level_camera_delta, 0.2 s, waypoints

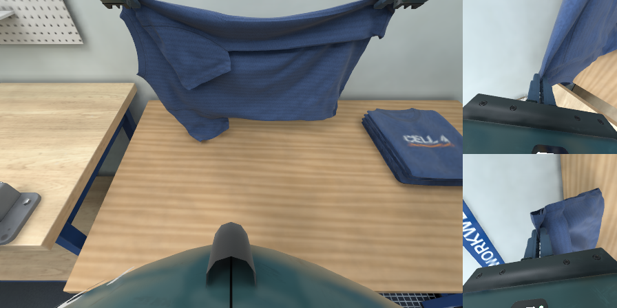R 350 131 599, 0 65 76, 0 76 -65, 4. L -225 129 596, 0 64 77, 0 77 -64, 4. Base. Head 0 48. Camera 1371, 0 74 67, 100 0 0

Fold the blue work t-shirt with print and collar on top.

R503518499500500500497 L498518499499500500496 B500500500
